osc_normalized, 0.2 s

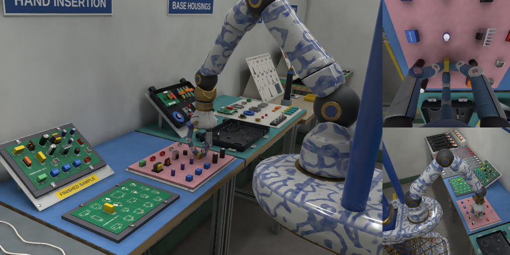R 491 -21 24, 0 0 -100, 94 -35 0, 13, tips 0 -14 147, 13 8 147, -13 7 147. Base. Camera -248 958 510, 60 -74 -31, -77 -64 5

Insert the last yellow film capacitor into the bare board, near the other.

[0.004, 0.002, -0.017, 0.000, 0.000, 0.000, 0.94, 0.000, 0.000, 0.000, -0.015, -0.010, 0.001, 0.018, -0.011, 0.001, 0.000, 0.000, 0.000]
